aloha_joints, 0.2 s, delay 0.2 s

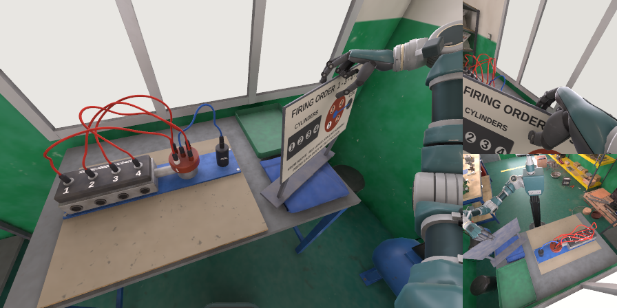R joints 66 45 -16 63 95 -90 -28, 632 -301 424, 6 49 -87, 71 59 38, 47, tips 15 16 125, 24 77 126, 6 78 125, -10 40 66, -21 39 60. Torso joints 781. Base. Camera 133 -6 682, 67 0 -74, -1 -100 0
[1.149, 0.789, -0.283, 1.106, 1.666, -1.566, -0.492, 0.49, 0.015, 0.016, 0.125, 0.024, 0.077, 0.126, 0.006, 0.078, 0.125, -0.010, 0.040, 0.066, -0.021, 0.039, 0.060, 0.781, 0.000, 0.000, 0.000]

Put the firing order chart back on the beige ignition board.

[1.150, 0.787, -0.285, 1.100, 1.665, -1.569, -0.494, 0.38, 0.015, 0.021, 0.125, 0.024, 0.071, 0.126, 0.006, 0.073, 0.126, -0.010, 0.039, 0.066, -0.021, 0.039, 0.060, 0.781, 0.000, 0.000, 0.000]
